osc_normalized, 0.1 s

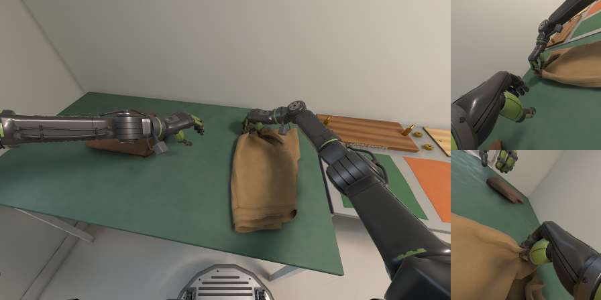R 668 -94 801, 16 36 -92, 37 84 39, 0, tips 13 36 126, 23 47 125, 7 52 128, -11 43 56, -22 41 51. L 537 107 888, 27 -28 -92, -63 67 -39, 39, tips 15 -20 125, 21 -75 125, 4 -74 126, -13 -74 121, -28 -77 109. Base. Head 0 48. Camera 102 1 1309, 67 0 -75, 0 -100 0

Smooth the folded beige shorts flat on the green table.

[0.002, -0.004, -0.010, -0.005, -0.003, 0.007, 1.00, 0.000, 0.000, 0.000, 0.000, 0.000, 0.000, 0.000, 0.000, 0.000, 0.000, 0.000, 0.000, 0.000, 0.000, 0.000, -0.029, 0.006, 0.014, 0.010, 0.013, 0.010, 0.17, 0.000, 0.000, 0.000, 0.000, 0.000, 0.000, 0.000, 0.000, 0.000, 0.000, 0.000, 0.000, 0.000, 0.000, 0.000, 0.000, 0.000, 0.000, 0.000, 0.000]
